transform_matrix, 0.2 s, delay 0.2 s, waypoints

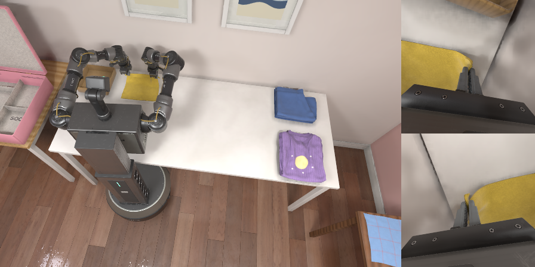R 627 -167 876, 20 -2 -98, -98 9 -20, 6. L 645 43 876, 20 -2 -98, 97 -9 20, 4. Base. Camera -659 -468 2344, 48 -2 -88, 2 -100 4
right matrix: -0.092 -0.975 0.201 0.627 -0.996 0.090 -0.021 -0.167 0.003 -0.202 -0.979 0.876; gripper: 0.006
left matrix: 0.092 0.975 0.202 0.645 0.996 -0.089 -0.024 0.043 -0.005 0.204 -0.979 0.876; gripper: 0.004
base: 0.000 0.000 0.000

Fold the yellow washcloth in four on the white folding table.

right matrix: -0.093 -0.967 0.237 0.597 -0.996 0.089 -0.025 -0.167 0.003 -0.238 -0.971 0.891
left matrix: 0.084 0.983 0.163 0.615 0.996 -0.085 -0.004 0.048 0.009 0.163 -0.987 0.896; gripper: 0.000
